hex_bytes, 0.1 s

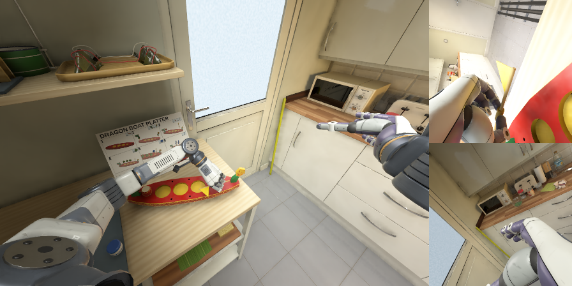R 299 184 316, -29 33 90, 95 -1 31, 96, tips 15 -12 123, 21 106 124, 4 106 125, -13 107 122, -28 104 102. L 25 580 438, 53 82 22, -39 1 92, 2, tips 17 -34 106, 18 -57 108, 6 -44 67, -10 -42 59, -21 -41 54. Base. Head 24 38. Camera 673, 0 62 79, 100 0 0

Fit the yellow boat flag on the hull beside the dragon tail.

8008008008008008000008008008008008008008008008008008008008008008007F080880378786875CFFF800800800800800800800800800800800800800800800800800800800800
